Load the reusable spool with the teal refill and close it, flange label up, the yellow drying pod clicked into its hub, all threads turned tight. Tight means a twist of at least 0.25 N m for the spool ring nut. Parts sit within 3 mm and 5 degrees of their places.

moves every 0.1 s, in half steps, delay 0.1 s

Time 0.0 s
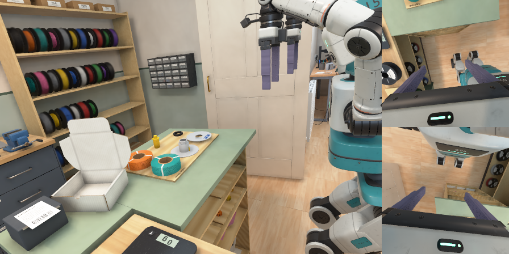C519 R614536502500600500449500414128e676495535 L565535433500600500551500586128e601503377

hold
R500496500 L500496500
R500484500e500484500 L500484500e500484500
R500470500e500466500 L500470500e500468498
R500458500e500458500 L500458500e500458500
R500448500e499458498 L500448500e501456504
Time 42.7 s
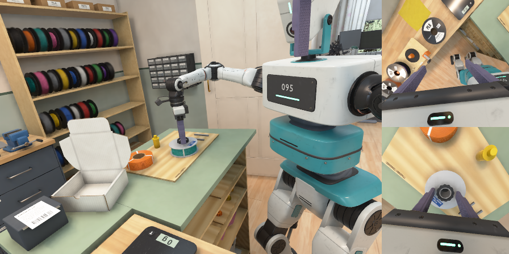C519 R480600491500600500474500597069e531530546 L555507334500600500467500594128e621475326

R500500500498384500500
R500502500500384500500
R500500500500384500500
R500500500500384500500e500498500
R500500502500386500500
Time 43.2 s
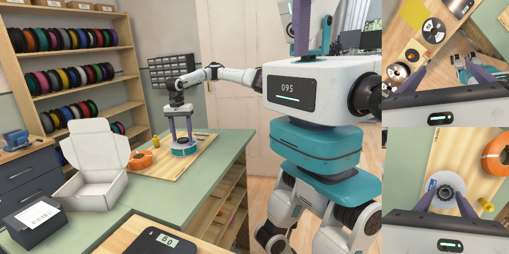C519 R480600491500600500402500519069e531530546 L555507334500600500467500594128e621476327

R500500500500384500500
R500502500500384498500
R500500500500384498500e500496500
R500500500500384500500
R500500500500412500500
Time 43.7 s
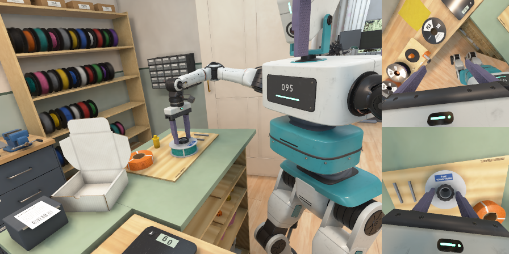C519 R480600491500600500439500420069e531530546 L555507334500600500467500594128e621475326

R500500500500458500500
R500500500500490500479
hold
hold
hold
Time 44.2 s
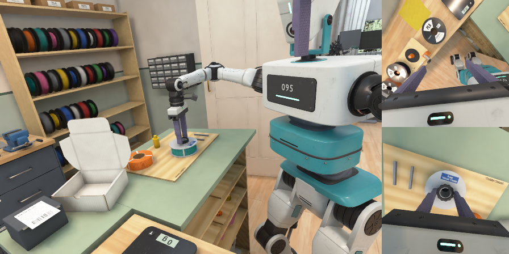C519 R480600491500600500465500406057e531530546 L555507334500600500467500594128e621475326

hold
hold
R500500500500526500500
R500502500500574500500
R500504500500606500500e499496498
R500506500500614500500
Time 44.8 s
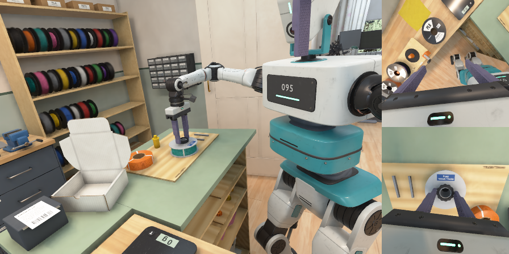C519 R480600491500600500433500426057e531531546 L555507334500600500467500594128e621475326

R500506500500616500500
R500506500500616500500
R498506500500616500500e499496498
R498506500500616500500
R498506500500616500500
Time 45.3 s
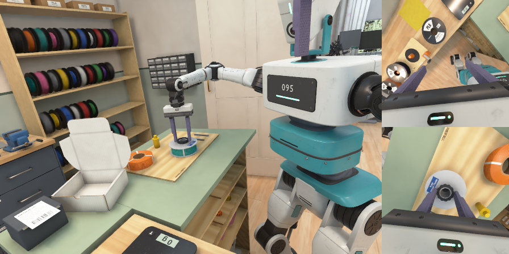C519 R480600491500600500404500527057e531530546 L555507334500600500467500594128e621475326

R498506500500616500500
R498506500500616500500e499494498
R498506501500616500500
R498506501500616500500
R498506501500616500500
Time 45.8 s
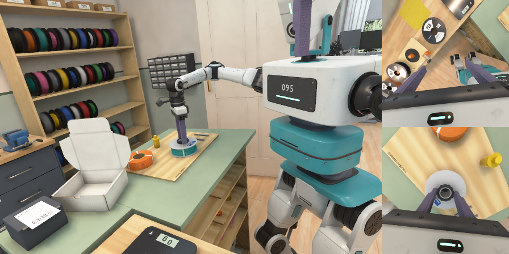C519 R480600491500600500471500596057e531529546 L555507334500600500467500594128e621475327

R498506501500616500500
R498506501500618500500e499494498
R500506502500618500500
R500504502500616500500
R500502502500616500500
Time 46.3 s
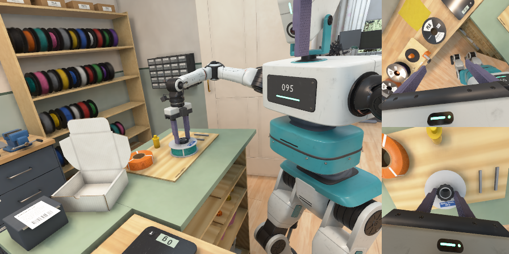C519 R480600491500600500581501559057e531529546 L555507334500600500467500594128e621475326

R500500502500616500500e499494498
R500500502500590500500
R500500502500542500500
hold
R500500500
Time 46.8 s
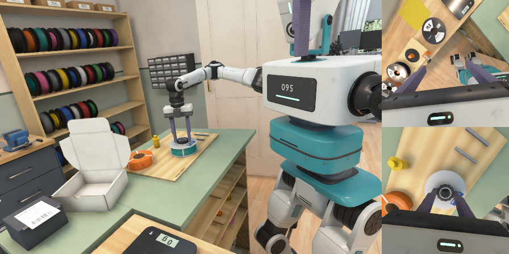C519 R480601491500600500599500489057e531529546 L555507334500600500467500594128e621475326

hold
R500500500500500500512
hold
hold
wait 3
R500500500500476500500
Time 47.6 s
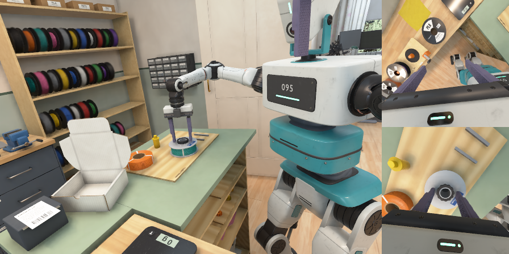C519 R480601491500600500599500489069e531529546 L555507334500600500467500594128e621475326

R500500500500432500500
R500500500500402500500
R500500500500392500500
R500500500500392500500e499496498
R498500500500392500500
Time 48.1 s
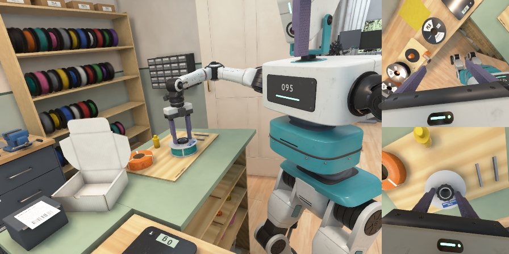C519 R480601491500600500579500561069e531530546 L555507334500600500467500594128e621475326

R498498500500392500500
R500500500500392500500
R500500500500392500500
R500500500500392500500e499496498
R500500500500392500500
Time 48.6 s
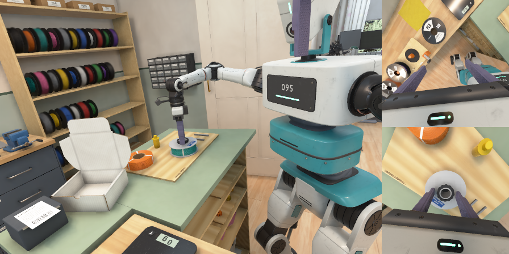C519 R480600491500600500488500599069e531530546 L555507334500600500467500594128e621475326

R500500500500392500500
R500500500500392500500
R500500500500392500500
R500500500500392500500e499496498
R500500500500392498500
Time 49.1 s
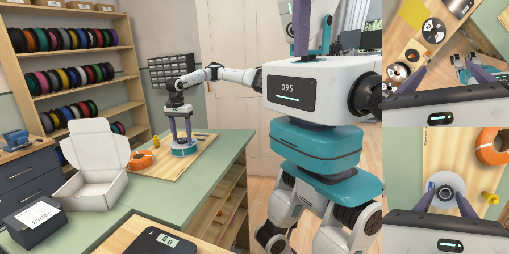C519 R480600491500600500408500539069e531530546 L555507334500600500467500594128e621475326

R498498500500392500500
R500500500498392500500
R500500500500392498500
R500500500500392500500e499494498
R500500500500392500500
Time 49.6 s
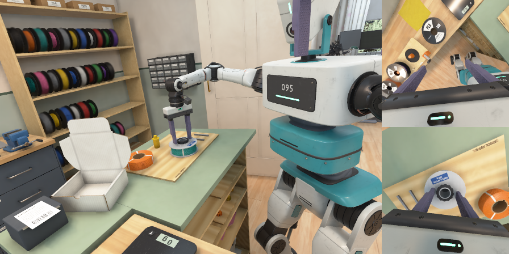C519 R480600491500600500420500440069e530530546 L555507335500600500467500594128e621475326

R500500500500392500500
R500500500500392500500
R500500500500392500500
R500500500500418500500
R500500500500462500500
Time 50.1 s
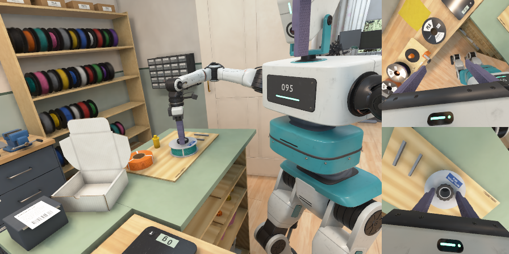C519 R480600491500600500509500400069e531531546 L555507334500600500467500594128e621475326

hold
hold
R500500500500500500479
hold
hold
hold
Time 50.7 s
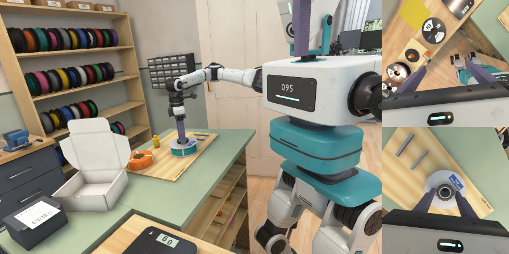C519 R479600491500600500518500402057e531531546 L555507334500600500467500594128e621475326

R500500500500508500500
R500502500500548500500e499494498
R500504500500592500500
R500504500500610500500
R500506500500612500500
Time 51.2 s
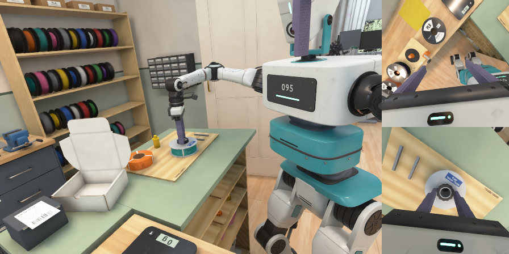C519 R480600491500600500481500402057e531530546 L555507334500600500467500594128e621475326

R500506498500612500500e499494498
R499506498500614500500
R499506498500614500500
R498506500500612500500
R498506500500612500500
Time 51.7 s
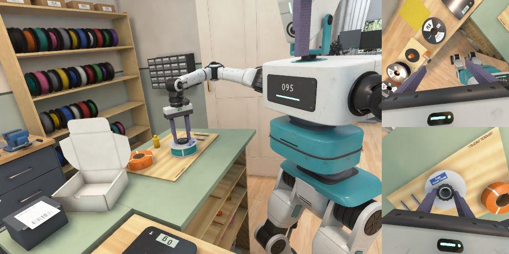C519 R480600491500600500408500461057e531530546 L555507334500600500467500594128e621475326

R498506500500614500500e499494498
R498506500500614500500
R498506501500612500500
R498506501500612500500
R498506501500614500500e499496498
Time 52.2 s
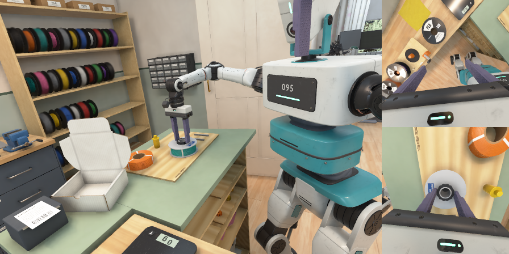C519 R480601491500600500429500571057e531530546 L555507334500600500467500594128e621475326

R498506501500614500500
R498506501500614500500
R500506502500614500500
R499506504500614500500e503498503
R499508504500612500500
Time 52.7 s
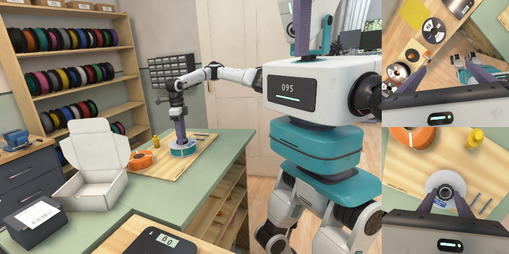C519 R479601490500600500520500598057e530529546 L555507334500600500467500594128e621475326

R501512502500610500500
R501514502500594500500
R501518502500574500500
R501522502500558500500
R501524504500546500500e502496500
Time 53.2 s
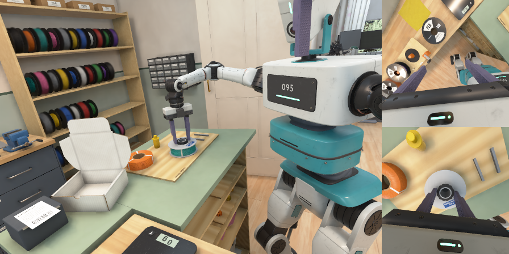C519 R479601490500600500595500532057e530529545 L555507334500600500467500594128e621475326

R503524505500536498500e502496500
R503524505500528498500
R503524503500524498500
R503524503500520498500
R503524503500516498500
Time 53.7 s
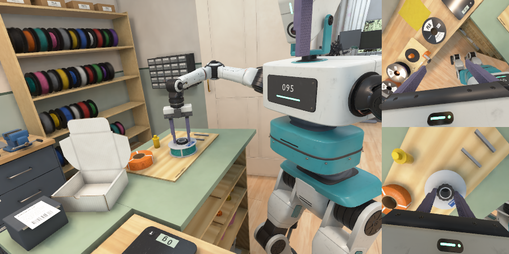C519 R479601490499600500600501502057e530528545 L556507334500600500467500594128e621476326

R503524505501514496500
hold
hold
R502510500499502498500
R500502498499500498500
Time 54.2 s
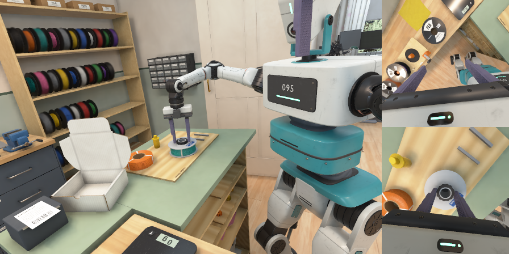C519 R479601490499600501600501493057e530528545 L556507334500600500467500594128e621476327

R500500498
R500500498500498498515
hold
hold
hold
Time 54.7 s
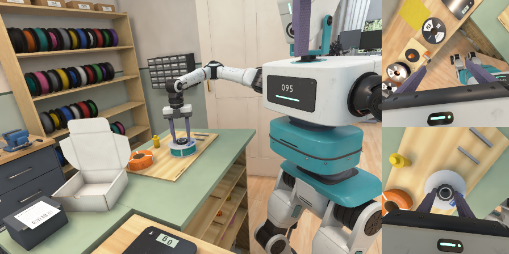C519 R479601490499600501600501493067e530528545 L555507334500600500467500594128e621476327

R500498500
R500490500
R498478501
R492466506500492500500
R481460512500482500491
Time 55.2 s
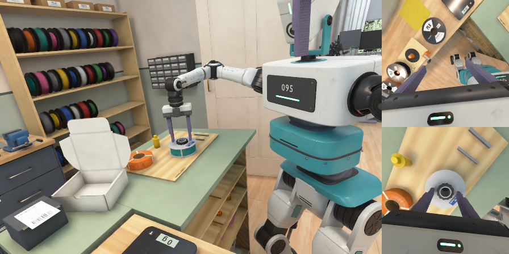C519 R479599490500600501600500493072e530528545 L555507334500600500467500594128e621475327

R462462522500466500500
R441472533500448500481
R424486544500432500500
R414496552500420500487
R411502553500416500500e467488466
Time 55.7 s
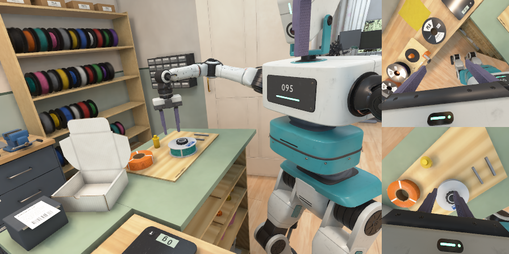C519 R466590498500600500594500533053e527525542 L555507334500600500467500594128e621476327

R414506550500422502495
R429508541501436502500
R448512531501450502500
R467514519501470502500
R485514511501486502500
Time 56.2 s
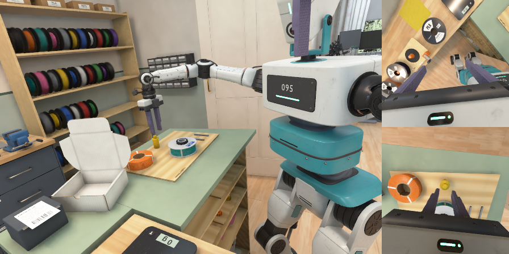C519 R446592510501600500554500584039e517524532 L555507334500600500467500594128e621475326

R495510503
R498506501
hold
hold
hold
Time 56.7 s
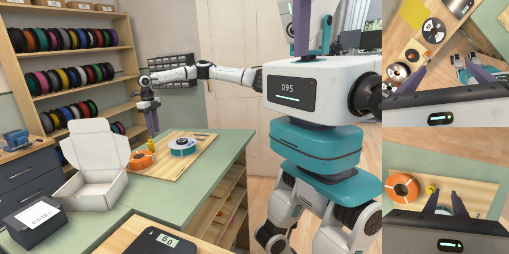C519 R444594511500600500549500587039e516525531 L555507334500600500467500594128e621475326

hold
R499500494
R495498486
R491496475
R487496466
R485496459
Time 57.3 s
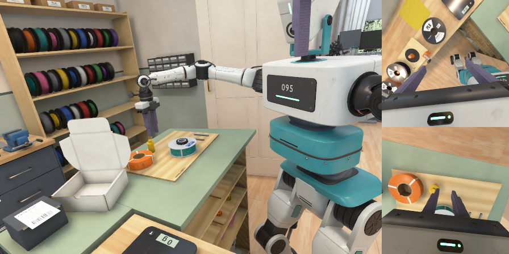C519 R442593507500600500549500587039e515525529 L555507334500600500467500594128e621475327

R485496458
R487498466
R491502477
R495504486
R499506496
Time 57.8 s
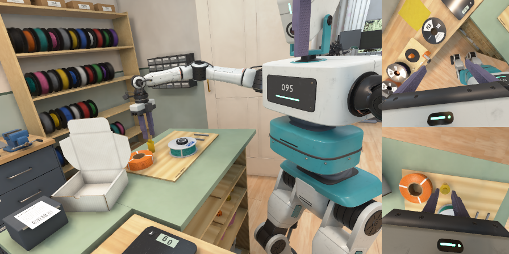C519 R439593498500600500549500587039e510524522 L555507334500600500467500594128e621475327

hold
R500502502
hold
R500502500
hold
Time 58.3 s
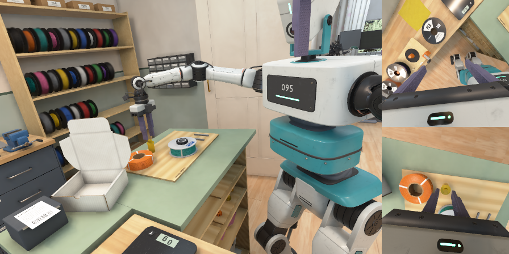C519 R439594498500600500549500587039e510525522 L555507334500600500467500594128e621475327

R500500500
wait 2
R500502500
R500506500
R500512500
R500518502
R500520502
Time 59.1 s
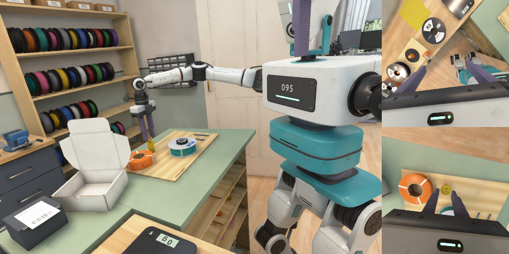C519 R439595498500600500549500587039e510525522 L555507334500600500467500594128e621475327

R500520500
R500514500
R500508500
hold
hold
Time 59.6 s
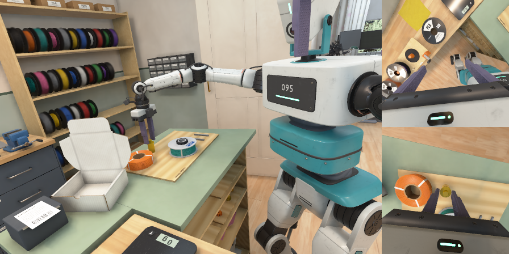C519 R439600498500600500549500587039e510527522 L555507334500600500467500594128e621475326

R500500500500500500470
hold
hold
hold
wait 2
R500498500
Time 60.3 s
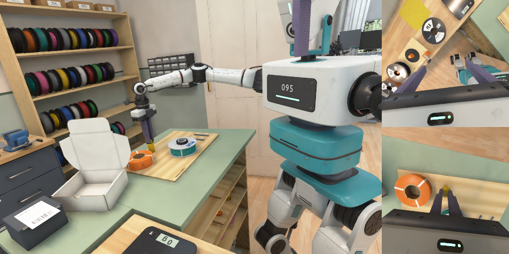C519 R439600498500600500549500587017e510527522 L555507334500600500467500594128e621475327

R500490500
R500478500
R500458500
R502440499
R507430497e509466498
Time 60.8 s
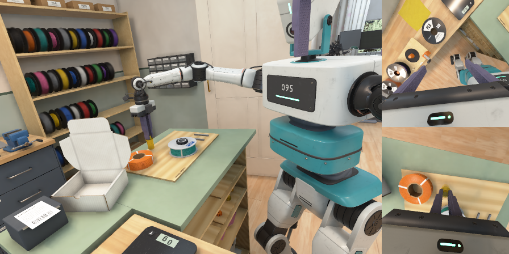C519 R439593498500600500549500587017e510525522 L555507334500600500467500594128e621475327

R515430497
R539446493
R560466489
R581484486
R597500482
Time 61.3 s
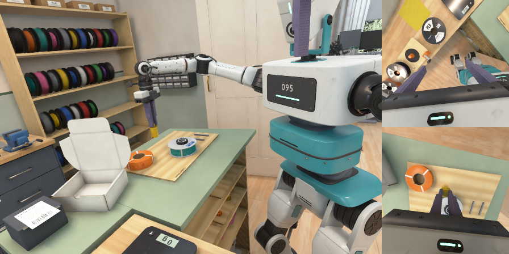C519 R449578496499600501549500587017e516518527 L555507334500600500467500594128e621475326

R603508481
R601508483
R584510485
R565514486
R541516491
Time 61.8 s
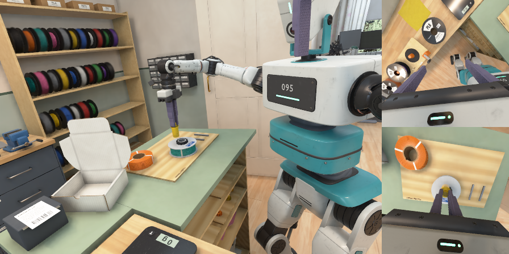C519 R474580491499600500549500587017e528523542 L555507334500600500467500594128e621475326

R521514497
R509512498
R502510499
R500506500
R498504501
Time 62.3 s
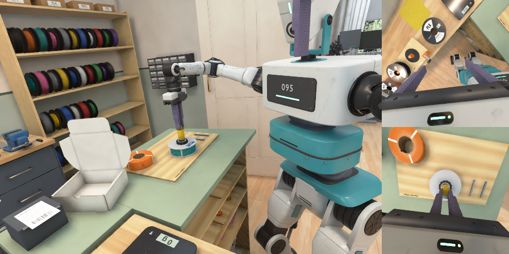C519 R479584490500600500549500587017e530525545 L555507334500600500467500594128e621475326

hold
R500500500
hold
hold
hold
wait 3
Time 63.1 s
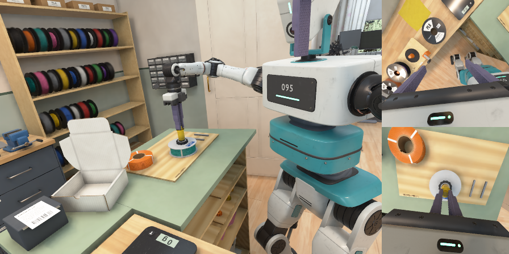C519 R479584491500600500549500587017e530525545 L555507334500600500467500594128e621475326

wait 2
R500502500
R500504498
R500508498
R500510498
R500510500
R500510500
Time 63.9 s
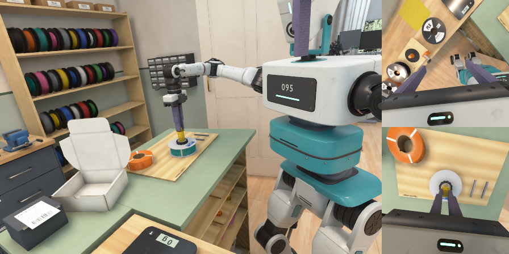C519 R479586490500600500549500587017e530526545 L555507334500600500467500594128e621475326

R500508500
R500506500
hold
hold
hold
R500508500
